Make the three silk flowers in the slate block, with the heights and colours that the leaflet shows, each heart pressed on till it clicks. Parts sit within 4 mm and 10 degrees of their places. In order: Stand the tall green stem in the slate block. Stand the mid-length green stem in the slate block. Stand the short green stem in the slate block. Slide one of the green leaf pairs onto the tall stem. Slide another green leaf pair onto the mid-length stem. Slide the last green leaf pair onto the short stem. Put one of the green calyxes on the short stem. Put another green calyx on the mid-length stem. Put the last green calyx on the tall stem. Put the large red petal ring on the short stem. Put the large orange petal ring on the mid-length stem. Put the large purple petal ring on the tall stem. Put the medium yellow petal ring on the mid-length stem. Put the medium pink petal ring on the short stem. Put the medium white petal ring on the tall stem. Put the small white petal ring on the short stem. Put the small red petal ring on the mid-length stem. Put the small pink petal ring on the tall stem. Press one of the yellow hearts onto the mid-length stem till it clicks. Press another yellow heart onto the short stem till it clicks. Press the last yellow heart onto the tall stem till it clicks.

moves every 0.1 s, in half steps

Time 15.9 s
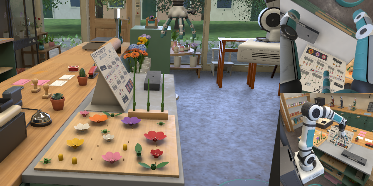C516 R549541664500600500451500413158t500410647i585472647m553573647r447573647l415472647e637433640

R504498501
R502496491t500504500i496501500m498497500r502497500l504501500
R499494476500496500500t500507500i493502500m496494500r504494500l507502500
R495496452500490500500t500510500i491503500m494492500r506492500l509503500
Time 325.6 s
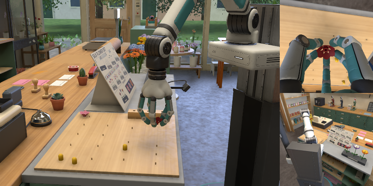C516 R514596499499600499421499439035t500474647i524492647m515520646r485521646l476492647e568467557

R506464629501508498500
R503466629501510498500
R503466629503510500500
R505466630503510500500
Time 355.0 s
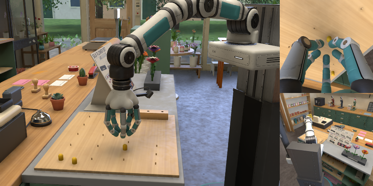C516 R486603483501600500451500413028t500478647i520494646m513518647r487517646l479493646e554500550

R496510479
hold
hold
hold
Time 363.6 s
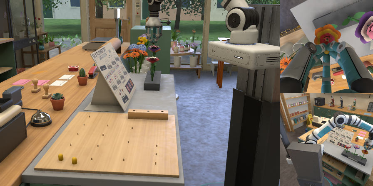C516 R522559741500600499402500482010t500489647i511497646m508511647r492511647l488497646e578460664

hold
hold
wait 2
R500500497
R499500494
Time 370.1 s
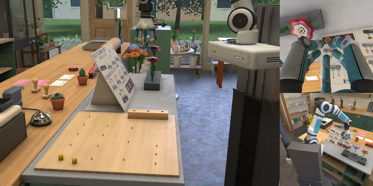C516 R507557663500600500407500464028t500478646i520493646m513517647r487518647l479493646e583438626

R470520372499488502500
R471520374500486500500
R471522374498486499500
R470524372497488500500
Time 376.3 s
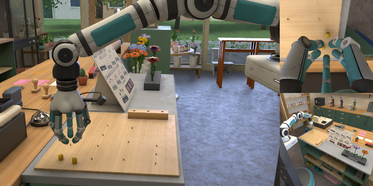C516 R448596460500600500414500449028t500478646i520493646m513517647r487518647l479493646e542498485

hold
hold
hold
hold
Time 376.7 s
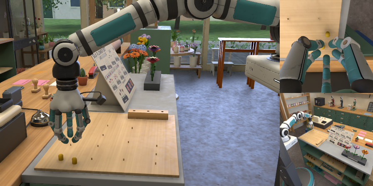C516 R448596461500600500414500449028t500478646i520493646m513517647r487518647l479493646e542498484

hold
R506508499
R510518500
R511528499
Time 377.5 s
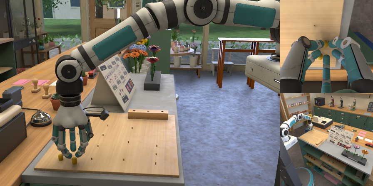C516 R451608459500600500415500448028t500478646i520493646m513517647r487518647l479493646e541503482

R503528503
R503522503
R503518503
hold
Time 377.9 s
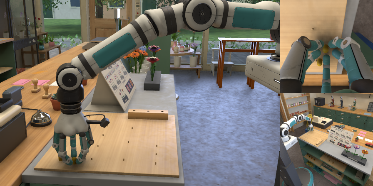C516 R451613459500600500415500448028t500478646i520493646m513517647r487518647l479493646e541507482

hold
R503498503
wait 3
Rt500503500i498501500m498497500r502497500l503501500
Rt500505500i496501500m497496500r503496500l504502500
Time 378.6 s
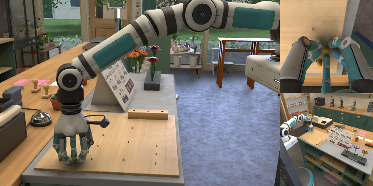C516 R451613459500600500415500448025t500480647i520494646m512516647r488517647l480493647e541507482

Rm497496500r503496500l504502500
Rt500505500i496501500m496496500r503495500l505502500
Rt500505500i496501500m497496500r503495500l505501500
Rt500505500i496502500m497496500r503495500l505501500
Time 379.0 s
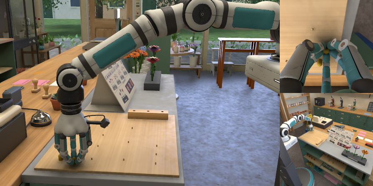C516 R451613459500600500415500448013t500486647i515495646m509512647r491512647l485495647e541507482

Rt500505500i496502500m497495500r504495500l505502500
Rt500500499i495502500m499499499r501499499l501500499
Rt500499499i497501500l500500499
Rt500507496i493502496m494492494r506492494l509503495
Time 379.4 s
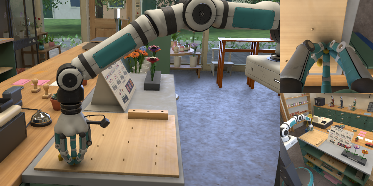C516 R451613459500600500415500448013t500485647i513496648m508511647r491512647l486495647e541507482

Rt500512494i488504491m491487491r510486491l515505491
Ri488504492l515505492
hold
Rt500510495
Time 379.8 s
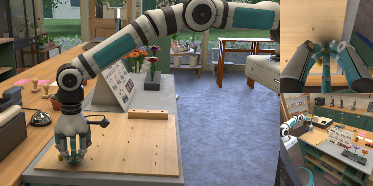C516 R451613459500600500415500448010t500487646i512496646m508510647r493510647l487496647e541507482

hold
Rm491489493
hold
R503486503t500511494i488504492m490488492r509487491l515504491
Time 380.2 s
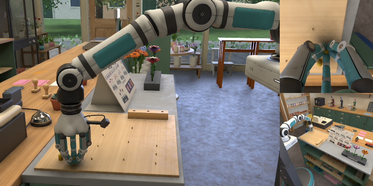C516 R451613459500600500415500448010t500487647i512496646m508510647r493510647l487496647e541507482

R503466503
R502456504i487505492r509486491
R504460508m490487491r510486490l516505491
R510466526500502500500t500512494
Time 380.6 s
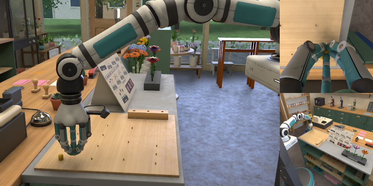C516 R451605460500600500414500448009t500487647i512496646m507510647r492510647l487496647e542501483

R518468554i486505491m490487490r510485490l516505490
R527464584500504500500m489486490l517505490
R535460606500508500500t500513493i485505490r510485489
R539460617498508499500m489486489l517505489
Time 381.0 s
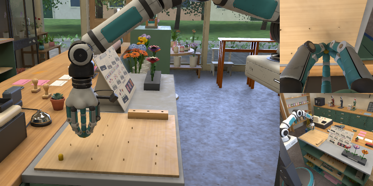C516 R457598479499600500412499452009t500487647i512496646m507510647r493510647l488496647e545486490

R541462621500508497500t500513492i484505489m488485488r511484488l518505488
R541464621501510498500t500514492i483506489m488484488r512483487l519506488
R540464622500512500500
R540464622500512500500
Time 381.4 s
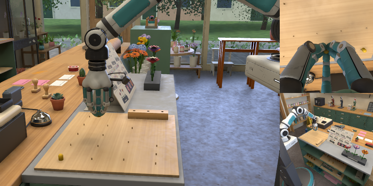C516 R466590505500600499409499459009t500488647i512496646m507510647r493510647l488496647e550472503

R540466622501512498500
R541466621501514498500
R541466621501514498500
R541468621501514498500
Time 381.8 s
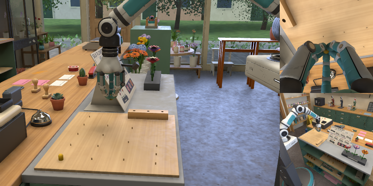C516 R474583531500600500405500468009t500488647i512496646m507510647r493510647l488496647e557464515

R541468621501514498500
R541468621500514500500
R541468621500514500500
R541468621503514500500
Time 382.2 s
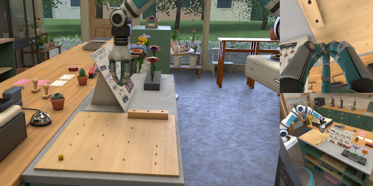C516 R483576558500600499402500479009t500488647i512496646m507510647r493510647l488496647e563460526

R539468620503516500500
R539470620500514500500
R541470621500514500500
R541472621501514498500
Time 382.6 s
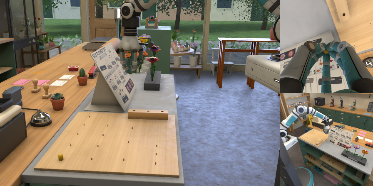C516 R490571581500600499401500488009t500488647i512496646m507510647r493510647l488496647e568460537

R541472621501512498500
R541472621500512500500m488485489l519505488
R542470619502512501500
R541472618503510500500
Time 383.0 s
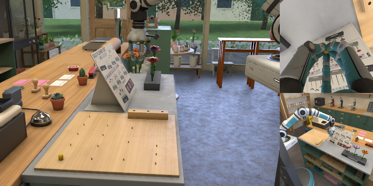C516 R500564611500600500400500498009t500488647i512496646m507510647r493510647l488496647e572464548

R539474620503510500500
R539478617500508500500
R540480610500506500500
R532486588
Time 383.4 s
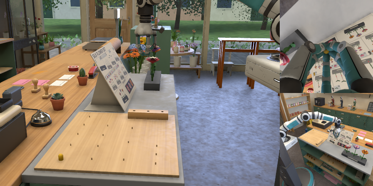C516 R508560636500600499400500504009t500488647i512496646m507510647r493510647l488496647e574474560

R522494559503504500500
R512500530
R505500509
hold
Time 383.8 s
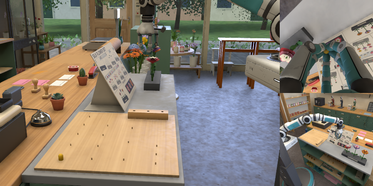C516 R509560642500600500400500505009t500488647i512496646m507510647r493510647l488496647e574480565

hold
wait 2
R503496497
R502496494
hold
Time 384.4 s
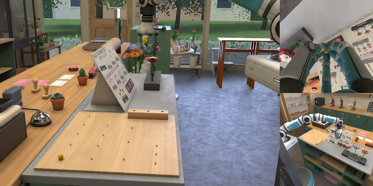C516 R509560641500600500400500505009t500488647i512496646m507510647r493510647l488496647e574479565

hold
hold
R503498500 B499497500
B498488499
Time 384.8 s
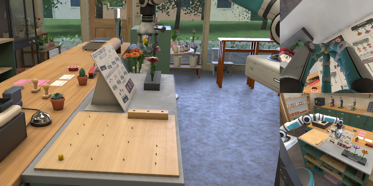C516 R509560642500600500400500505009t500488647i512496646m507510647r493510647l488496647e574480565

B497476497
R503500505499500502500 B495465495
B493457495
B492452495
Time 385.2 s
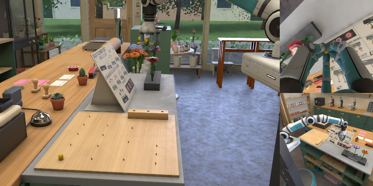C516 R512560660500600500400500506009t500488647i512496646m507510647r493510647l488496647e576479580

Rm488485488r511483488l519504488 B492451494
B493454494
B494461495
B495470496
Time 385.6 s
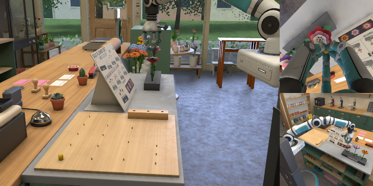C516 R516561682500600500400500508009t500488647i512496646m507510647r492510647l488496647e579479601

B497481498
hold
hold
hold
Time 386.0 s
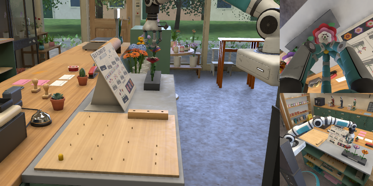C516 R517560684500600500400500508009t500488647i512496646m507510647r492510647l488496647e579479606

hold
hold
hold
hold
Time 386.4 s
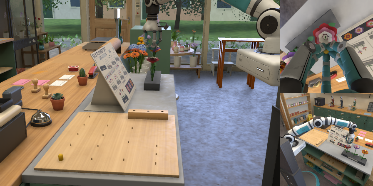C516 R517560685500600500400500508009t500488647i512496646m507510647r492510647l488496647e579480606

hold
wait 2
Rl519506488
hold
hold
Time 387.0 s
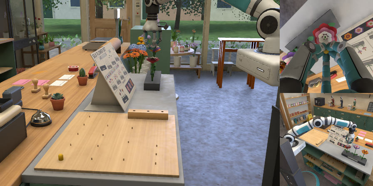C516 R517560685500600500400500508009t500488647i512496646m507510647r492510647l488496647e579479606

R508508496
R511520496
R513530497
R511534496
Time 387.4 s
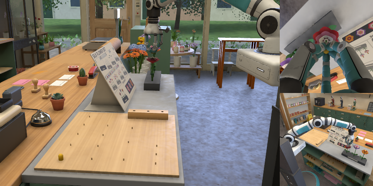C516 R518566685500600500400500508009t500488647i512496646m507510647r492510647l488496647e580479606

R508528496
R503518497
R503512497
R503512497
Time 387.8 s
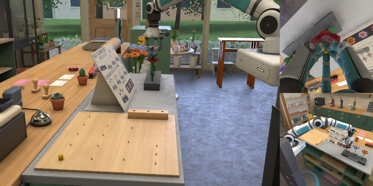C516 R519570684500600500400500508009t500488647i512496646m507510647r492510647l488496647e580480607

R503512497
R503512497
R503520497
R503524497
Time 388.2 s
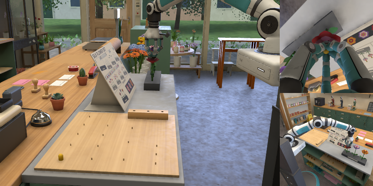C516 R519571684499600501400499508009t500487647i512496646m507510647r492510647l488496647e579481607

R503530497i484505489m488484488r512483487l519506488
R503534497
R503534497
R504532495
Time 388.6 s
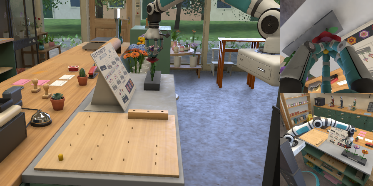C516 R519571685499600501400498508008t500486647i512495646m507509646r493509646l488495647e579481607

R504520495
R503510497
R503508497
hold
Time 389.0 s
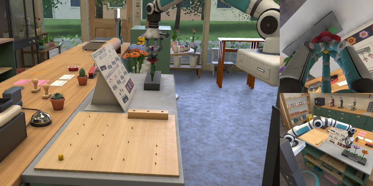C516 R519571685499600500400499508008t500487647i512495646m507509646r493509646l488495647e579481607

hold
R503494497
R501478496
R498464499
